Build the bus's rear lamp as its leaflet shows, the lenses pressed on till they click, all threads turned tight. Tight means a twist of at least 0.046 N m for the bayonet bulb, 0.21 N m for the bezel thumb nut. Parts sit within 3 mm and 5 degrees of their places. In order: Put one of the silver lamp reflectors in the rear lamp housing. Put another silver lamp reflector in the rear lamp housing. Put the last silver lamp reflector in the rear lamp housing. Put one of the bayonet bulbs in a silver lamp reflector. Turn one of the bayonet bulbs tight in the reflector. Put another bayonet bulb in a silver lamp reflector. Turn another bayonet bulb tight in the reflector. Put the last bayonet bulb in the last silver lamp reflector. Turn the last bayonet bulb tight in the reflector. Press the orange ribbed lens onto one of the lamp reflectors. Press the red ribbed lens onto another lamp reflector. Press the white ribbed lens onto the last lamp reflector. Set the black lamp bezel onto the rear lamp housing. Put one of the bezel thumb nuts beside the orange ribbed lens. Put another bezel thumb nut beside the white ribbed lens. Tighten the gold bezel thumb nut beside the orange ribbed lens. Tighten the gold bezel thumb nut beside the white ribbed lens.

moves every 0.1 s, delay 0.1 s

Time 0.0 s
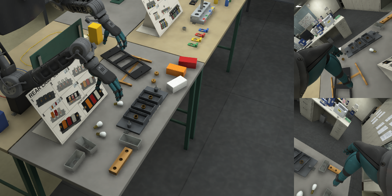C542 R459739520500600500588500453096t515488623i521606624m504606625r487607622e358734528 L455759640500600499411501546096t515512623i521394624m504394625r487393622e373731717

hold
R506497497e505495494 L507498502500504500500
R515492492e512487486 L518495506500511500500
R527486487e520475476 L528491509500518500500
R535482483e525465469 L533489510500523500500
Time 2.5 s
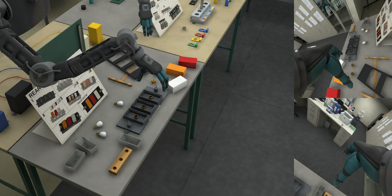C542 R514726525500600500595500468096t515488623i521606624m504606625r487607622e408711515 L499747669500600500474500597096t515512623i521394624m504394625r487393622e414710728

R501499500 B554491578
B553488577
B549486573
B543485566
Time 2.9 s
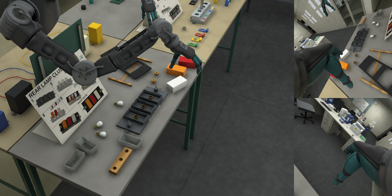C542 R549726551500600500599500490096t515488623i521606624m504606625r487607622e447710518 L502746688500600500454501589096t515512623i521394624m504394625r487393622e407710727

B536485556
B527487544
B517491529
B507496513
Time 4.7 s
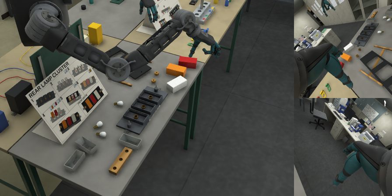C542 R565726568500600500600500503096t515488623i524605624m506606625r490540571e469711522 L501747698500600500442500581096t515512623i521394624m504394625r487393622e401710724

Rr500500495
R500500499r500500498
R502502497500500498500
R504505494500501496500
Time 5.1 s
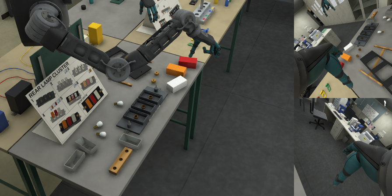C542 R566726568501600500600499503096t515488623i524605624m506606625r490540566e469711521 L501747698500600500442500581096t515512623i521394624m504394625r487393622e401710724

R506508490500502495500
R507510486500502493500e491511494
R509512482500503490500e488515493
R509515479499503488500e485518490
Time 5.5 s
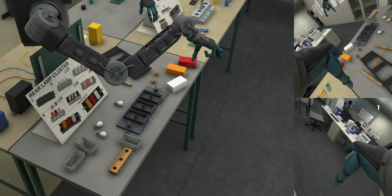C542 R569730562511599500599489500096t515488623i524605624m506606625r490540566e466715519 L501746698500600500442500581096t515512623i521394624m504394625r487393622e401710724

R510515475498503487500e483518488
R509515472498502485500e479520486
R507515469497501483500e475521484
R503515467495500482500e472522483
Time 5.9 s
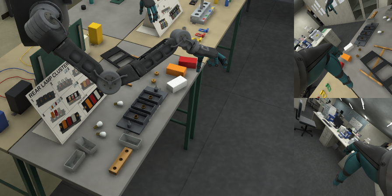C542 R574736551531595496595469498096t515488623i524605624m506606625r490540566e458723513 L501747698500600500442500581096t515512623i521394624m504394625r487393622e401710724

R500513465493499481500e469521482
R497512464492498480500e466520481
R492510463490496479500e463519480
R487509464487494479500e460517479
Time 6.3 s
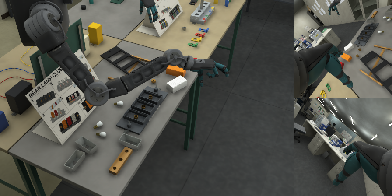C542 R574740536556582488583445506096t515488623i524605624m506606625r490540566e444731505 L501747698500600500442500581096t515512623i521394624m504394625r487393622e401710724

R481508467484492480500e458515479
R475507473482489481500
R468508481480485483500
R462510488479482485500
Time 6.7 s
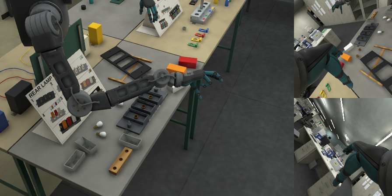C542 R565742525578560481563429533096t515488623i524605624m506606625r490540566e427736496 L501747698500600500442500581096t515512623i521394624m504394625r487393622e401710724

R456514495477479487500
R450519502476476490500
R443524508475473493500e455492477
R438529511475470497500e456489479 L500500499
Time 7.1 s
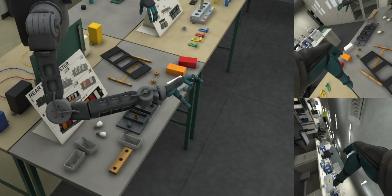C542 R545748525590542492534440572096t515488623i524605624m506606625r490540566e408735486 L501747698500600500442500581096t515512623i521394624m504394625r487393622e401710724

R432536513475469501500e458486480
R426541512475468504500e461482479
R421544508475467507500e464480480
R417545503475466511500e468478481
